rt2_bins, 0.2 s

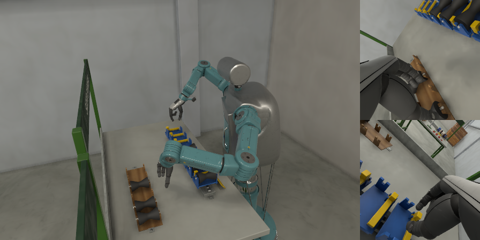R 444 -175 164, 1 1 -100, 96 29 1, 15, tips 15 26 124, 15 68 126, 6 43 74. L 472 448 158, 16 6 -98, -34 94 0, 63, tips 15 -7 125, 21 -86 126, 4 -84 125. Base. Camera 345 1341 849, 4 -91 -42, -100 -2 -5

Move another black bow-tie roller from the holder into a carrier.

0 127 90 137 127 128 125 215 128 128 128 128 128 128 128 128 128 137 139 120 132 117 126 126 128 124 128 128 131 128 128 128 128 128 128 128
